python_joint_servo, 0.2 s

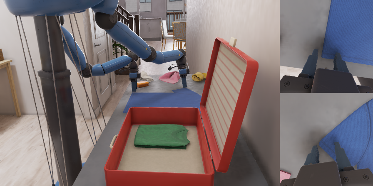R joints 9 46 41 -6 -82 52, 692 -335 34, 7 -12 -99, -86 -50 0, 40. L joints -39 19 89 0 -107 -21, 440 -78 34, 0 0 -100, -87 -50 0, 41. Torso joints 666. Base. Camera -857 -1138 574, 75 58 -32, 60 -80 -4
right.servo_j([0.153, 0.807, 0.720, -0.113, -1.439, 0.901])
right.gripper.move(0.040)
left.servo_j([-0.683, 0.324, 1.549, 0.003, -1.872, -0.366])
left.gripper.move(0.041)
torso.move(0.666)
base.move(0.000, 0.000, 0.000)

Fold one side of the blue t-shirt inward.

right.servo_j([0.153, 0.809, 0.713, -0.113, -1.435, 0.902])
left.servo_j([-0.682, 0.324, 1.544, 0.004, -1.869, -0.367])
